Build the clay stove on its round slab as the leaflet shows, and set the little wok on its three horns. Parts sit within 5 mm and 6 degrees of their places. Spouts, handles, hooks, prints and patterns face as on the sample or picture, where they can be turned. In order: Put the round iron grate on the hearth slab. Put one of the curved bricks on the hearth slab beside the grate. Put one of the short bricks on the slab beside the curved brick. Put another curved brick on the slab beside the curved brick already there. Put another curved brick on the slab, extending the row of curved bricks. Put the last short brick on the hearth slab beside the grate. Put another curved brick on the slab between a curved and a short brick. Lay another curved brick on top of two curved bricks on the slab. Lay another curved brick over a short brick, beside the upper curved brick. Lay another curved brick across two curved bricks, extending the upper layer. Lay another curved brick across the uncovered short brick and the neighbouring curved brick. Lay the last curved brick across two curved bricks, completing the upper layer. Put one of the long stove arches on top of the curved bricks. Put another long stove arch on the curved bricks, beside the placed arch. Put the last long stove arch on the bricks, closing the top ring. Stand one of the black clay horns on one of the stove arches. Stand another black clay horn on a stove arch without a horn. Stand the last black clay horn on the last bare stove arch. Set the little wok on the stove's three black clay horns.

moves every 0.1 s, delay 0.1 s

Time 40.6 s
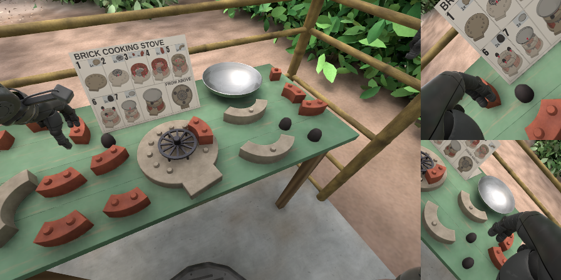C549 R600534329500600500435500576086t515497625i523597626m506597626r490540566l479539560e632540261 L406590336500600500528500404064t515493624i524414626m507413625r490459566l478461559e368564251 E489546

B494520419
B494519421
B494517427
B495516433
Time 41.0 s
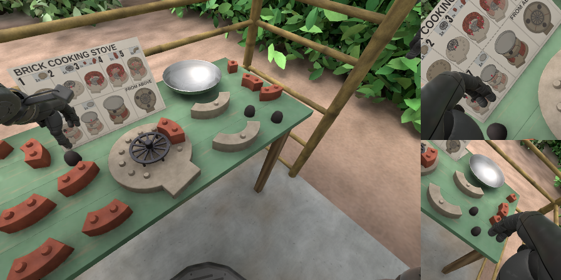C549 R600534329500600500436500576086t515497625i523597626m506597626r490540566l479539560e632540262 L406590336500600500528500404064t515493624i524414626m507413625r490459566l478461559e369564251 E489546

B496514442
B496512452
R499499501 B497509463
B498506475
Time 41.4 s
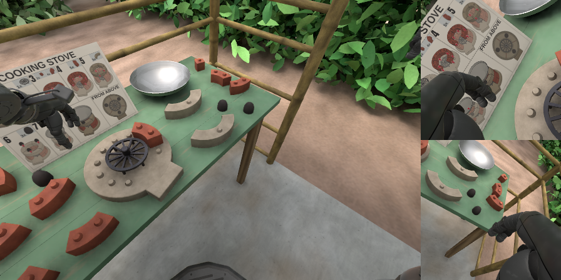C549 R600534329500600500436500576086t515497625i523597626m506597626r490540566l479539560e632540262 L406590336500600500528500404064t515493624i524414626m507413625r490459566l478461559e369564251 E489546

hold
hold
hold
hold
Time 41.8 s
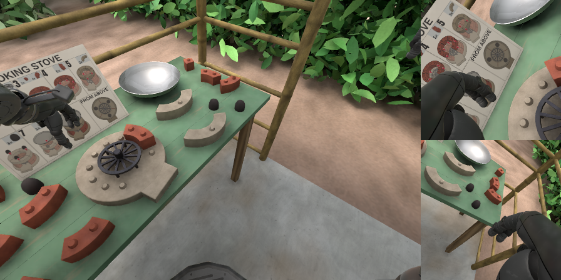C549 R600534329500600500436500576086t515497625i523597626m506597626r490540566l479539560e632540262 L406590336500600500528500404064t515493624i524414626m507413625r490459566l478461559e369564251 E489546

hold
hold
E507500
E529500
